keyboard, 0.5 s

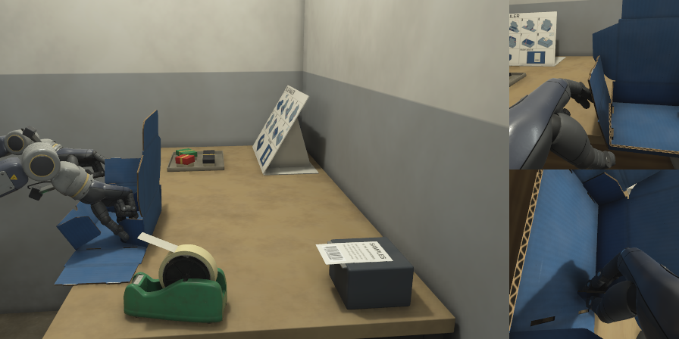R -286 399 900, 46 86 -21, 45 -2 89, 0, tips 11 38 124, 23 49 125, 6 49 121, -10 42 56, -22 42 51. L -416 347 1109, 54 73 -43, -82 33 -47, 77, tips 15 -1 124, 23 -94 125, 6 -92 125, -10 -41 66, -21 -39 59. Base. Camera 422, 0 27 96, 100 1 0

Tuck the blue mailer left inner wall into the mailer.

R> f1 L> d40 r5 s13 i6 e4 j1 x1 index 1 1 0
